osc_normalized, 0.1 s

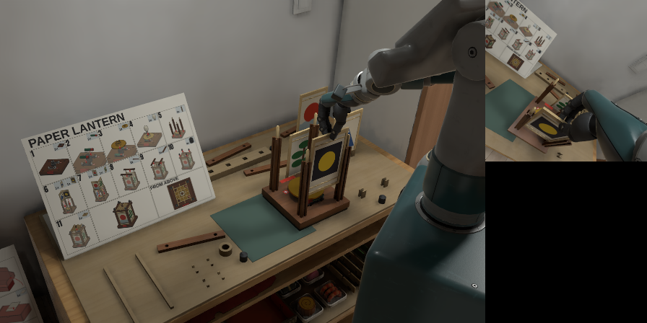R 370 -454 269, 2 0 -100, 92 -40 2, 0, tips 15 40 125, 24 55 125, 6 54 126, -10 43 56, -22 42 51. Base. Camera 28 486 881, 43 -69 -58, -85 -53 0

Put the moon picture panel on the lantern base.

[0.000, -0.001, -0.037, 0.000, 0.000, 0.000, 1.00, 0.000, 0.000, 0.000, 0.000, 0.000, 0.000, 0.000, 0.000, 0.000, 0.000, 0.000, 0.000, 0.000, 0.000, 0.000, 0.000, 0.000, 0.000]
